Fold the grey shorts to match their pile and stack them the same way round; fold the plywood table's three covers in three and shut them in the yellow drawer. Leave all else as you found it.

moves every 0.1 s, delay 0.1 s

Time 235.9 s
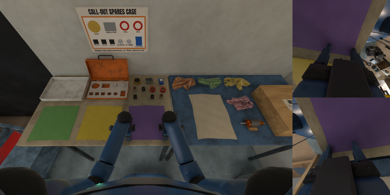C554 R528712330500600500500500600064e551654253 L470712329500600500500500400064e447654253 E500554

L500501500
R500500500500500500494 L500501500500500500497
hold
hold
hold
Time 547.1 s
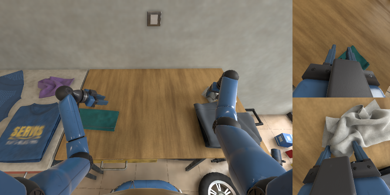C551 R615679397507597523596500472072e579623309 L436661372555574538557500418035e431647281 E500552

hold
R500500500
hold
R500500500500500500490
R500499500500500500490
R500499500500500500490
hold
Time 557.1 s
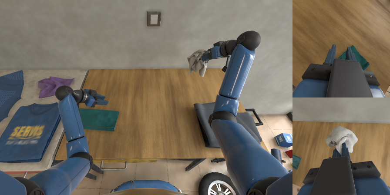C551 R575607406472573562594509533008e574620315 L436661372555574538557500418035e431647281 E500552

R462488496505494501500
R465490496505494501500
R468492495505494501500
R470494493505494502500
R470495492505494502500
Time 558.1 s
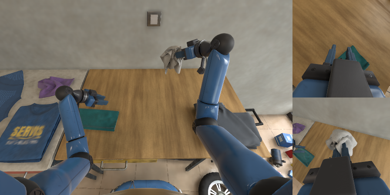C551 R537598399454560566584504555008e559626312 L436661372555574538557500418035e431647281 E500552

R474496490504495501500
R476497491503495501500
R480497492503496501500
R483498493503497501500
R489499495
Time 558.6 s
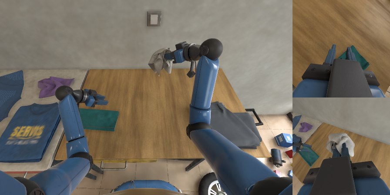C551 R522596393447554566578500562008e552630308 L436661372555574538557500418035e431647281 E500552

R493499496501498500500
R497499498
hold
hold
hold
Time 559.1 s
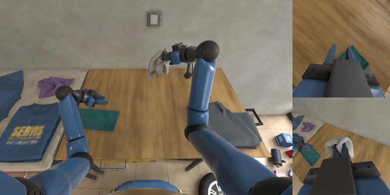C551 R519596392446553565577500564008e552631308 L436661372555574538557500418035e431647281 E500552

hold
hold
hold
hold
hold
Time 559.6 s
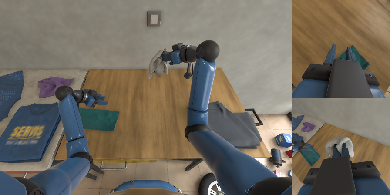C551 R519596392446553565577500564008e552631308 L436661372555574538557500418035e431647281 E500552

hold
hold
hold
hold
hold
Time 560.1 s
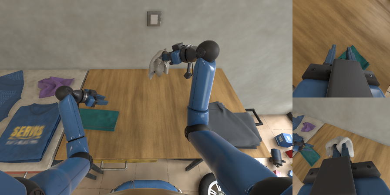C551 R519596392446553565577500564008e552631308 L436661372555574538557500418035e431647281 E500552

hold
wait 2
L503498500
L506495501501500498500
L511492501503500496500
L515490502504499495503
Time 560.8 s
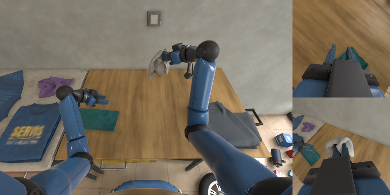C551 R519596392446553565577500564008e552631308 L439659373557572540557500418035e431647280 E500552

L520487502504499494500
L523484503505499493500
L526482503506499492500
L528481504506499492500
L529480504506499491500
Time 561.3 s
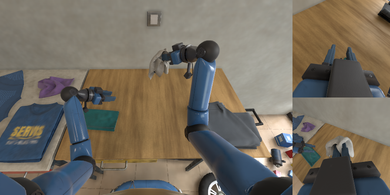C551 R519596392446553565577500564008e552631308 L451651374564561547559500419038e434649278 E500552

L529479504507499491500
L528480504507499491500
L528481503506499491500
L526482503506499492500
L524483503506499493500
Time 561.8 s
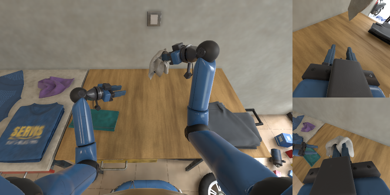C551 R519596392446553565577500564008e552631308 L468639377572542555560500420038e439650275 E500552

L520486503505499493500
L517488502504500494503
L512491501503500496500
L507495501
L503498500501500499500
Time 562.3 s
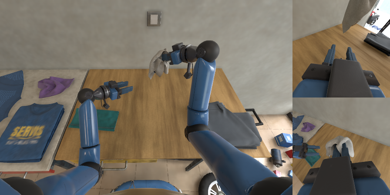C551 R519596392446553565577500564008e552631308 L476634378575532558561500421038e441651273 E500552

L501499500
hold
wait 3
L502500501500499500500
L506500502501497499497
L511500504502495498500
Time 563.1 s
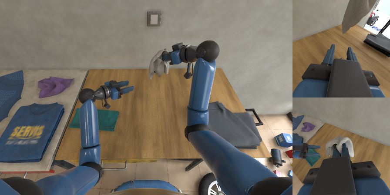C551 R519596392446553565577500564008e552631308 L477633378575531559562500421041e441651273 E500552

L515501506503494497500
L518501508504493497500
L521501510504492496500
L522502510504491496500
L523502510505490496500
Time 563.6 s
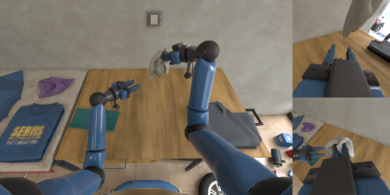C551 R519596392446553566577500564008e552631308 L486634383569523569571501429038e445652269 E500552

L523501510505490496500
L522501509504491496500
L519502508504492496500
L516501507504494497500
L511501505502496498500
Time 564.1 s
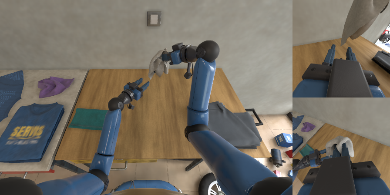C551 R519596392446553566577500564008e552631308 L498635388557512581582501443038e449653266 E500552

L507500503501497499500
hold
L501499500
hold
hold
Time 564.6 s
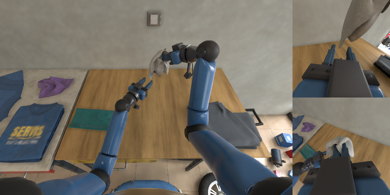C551 R519596392446553566577500564008e552631308 L502635390553509584585500447038e450653267 E500552

L501500502
L503500506500500500497
L506500510
L508501513
L509501516
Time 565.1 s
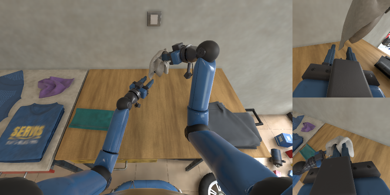C551 R519596392446553566577500564008e552631308 L504635393553509584584500447037e451652269 E500552

L510501517
L509501516
L508501514
L506500510
L504500506
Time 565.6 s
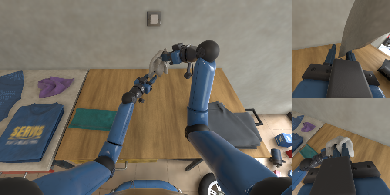C551 R519596392446553566577500564008e552631308 L509636402553509584584500446035e454649278 E500552

L502500503
hold
hold
L500499499500500500491
hold
L500500500
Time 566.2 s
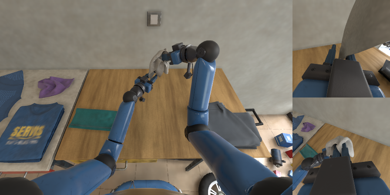C551 R519596392446553565577500564008e552631308 L510636403553509584584500447035e455648279 E500552

hold
hold
L500499500500500500491
hold
hold
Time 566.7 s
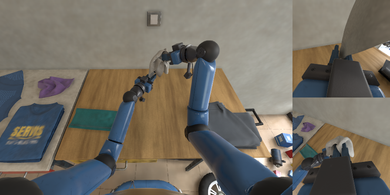C551 R519596392446553565577500564008e552631308 L510636403553509584584500446017e455648280 E500552

L500500499500500500492
hold
hold
L500499500501500500495
hold
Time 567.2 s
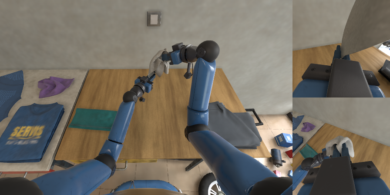C551 R519596392446553565577500564008e552631308 L510636403553509584584500446006e455648279 E500552

hold
hold
hold
hold
hold
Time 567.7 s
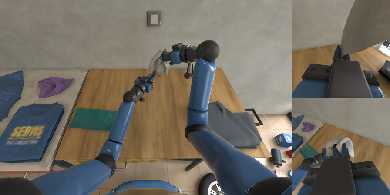C551 R519596392446553565577500564008e552631308 L510636403553509584584501446006e455648279 E500552

hold
hold
hold
hold
hold
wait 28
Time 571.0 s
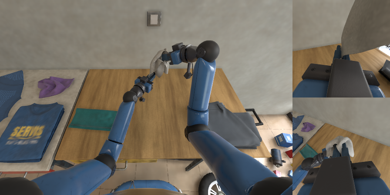C551 R519596392446553565577500564008e552631308 L510636403553509584584501447006e455648279 E500552

hold
R500498500 L500498500
R500493500e500494500 L500494500e500494500
R499487499e500487499 L500487500e500486499
R499480499e500481500 L500480499e500481500
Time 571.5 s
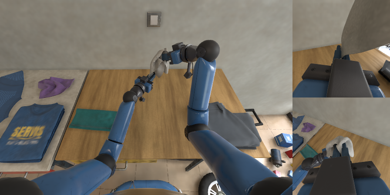C551 R519596392446553565577500564008e552631308 L510636403553509584584501447006e455648279 E500552

R500475499e500478503 L500475499e500480500
R500476499e500478503 L500475499e500480501
R500479500e500480501 L500479500e500480500
R500481500e500481500 L500481500e500480500
R500479500e500480500 L500479500e500480500
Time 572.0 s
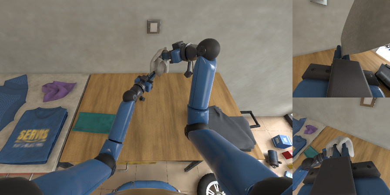C551 R519594392446553566577500564008e552631309 L510635403553509584584501446006e455649280 E500552

R500479499e500480500 L500479500e500480500
R500480499e500480500 L500480499e500480500
R500481500e500481499 L500481499e500480499
R500480500e500480500 L500480500e500480500
R500481500e500481499 L500481500e500480500
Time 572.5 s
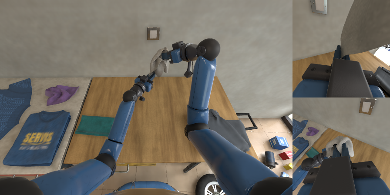C551 R519594392446553566577500564008e552631309 L510634403553509584584501446006e455649280 E500552

R500485500e500483496 L500485500e500480499
R500492499e500490496 L500493500e500487498
hold
hold
R500499501 L500499500
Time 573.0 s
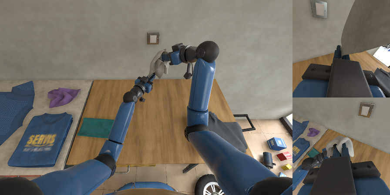C551 R519596392446553565577500564008e552631308 L510636403553509584584501447006e455648279 E500552

hold
hold
hold
hold
hold
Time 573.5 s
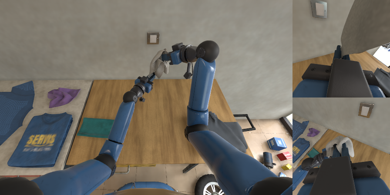C551 R519596392446553565577500564008e552631308 L510636403553509584584501446006e455648279 E500552

hold
hold
hold
hold
hold
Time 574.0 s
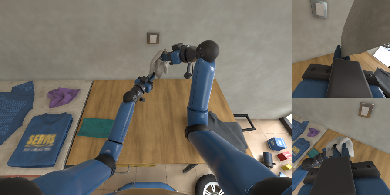C551 R519596392446553565577500564008e552631308 L510636403553509584584501446006e455648279 E500552

hold
hold
hold
hold
hold
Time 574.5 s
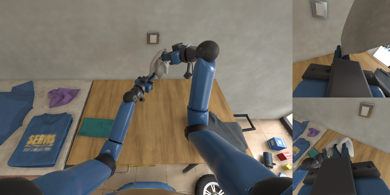C551 R519596392446553565577500564008e552631308 L510636403553509584584501446006e455648279 E500552

hold
hold
hold
hold
hold
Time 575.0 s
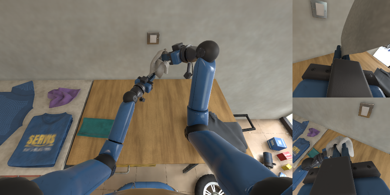C551 R519596392446553565577500564008e552631308 L510636403553509584584501446006e455648279 E500552

hold
hold
hold
hold
hold
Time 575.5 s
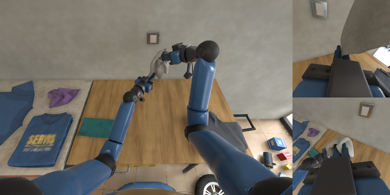C551 R519596392446553565577500564008e552631308 L510636403553509584584501446006e455648279 E500552

hold
hold
L499498500
R500500500 L498497499500500502500
R500501500 L496496499500501504500
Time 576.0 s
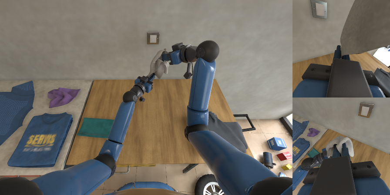C551 R519596392446553566577500564008e552631308 L509636403553509584584501446006e455648279 E500552

R500502500 L494495499500501505500
R499503500 L493494499501502507500
R499504500 L491492499501502509500
R499504500 L490491499501502511500
R499505501 L490490499502503512500
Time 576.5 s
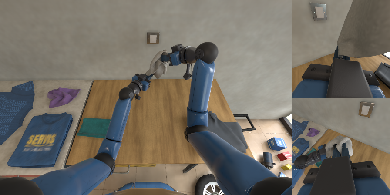C551 R519598392446553566577500564008e551632307 L505632403554516583581515444006e454648281 E500552

R499505501 L488489499502504513500
R500505501 L487488499501503514500
R499506501 L487488499502503514500
R499507501 L487487499502504515500
R499506501 L486487499502504516500
